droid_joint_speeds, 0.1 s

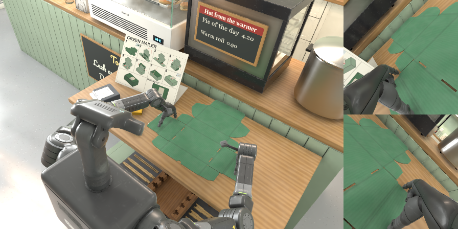R joints 55 18 -43 61 36 -65 14, 646 -166 815, -8 -2 -100, 97 21 -8, 73, tips 15 -12 123, 15 108 123, 7 44 75, -10 40 66, -22 39 60. L joints 61 34 -60 62 54 -57 16, 640 276 815, -9 2 -100, -99 14 9, 73, tips 15 12 123, 15 -107 123, 7 -44 75, -10 -40 66, -21 -39 60. Torso joints 297. Base. Camera -202 -378 1896, 58 43 -70, 63 -77 5

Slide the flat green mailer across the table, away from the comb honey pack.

[-0.22, 0.31, 0.07, 0.47, -0.02, -0.07, 0.13, 0.26, 0.000, 0.000, 0.000, -0.005, -0.011, -0.002, 0.000, 0.000, 0.000, 0.000, 0.000, 0.000, 0.000, 0.000, 0.000, -0.09, 0.02, -0.04, 0.42, -0.24, -0.14, 0.42, 0.27, 0.000, 0.000, 0.000, 0.003, 0.017, 0.001, 0.000, 0.000, 0.000, 0.000, 0.000, 0.000, 0.000, 0.000, 0.000, 0.000, 0.000, 0.000, 0.00]
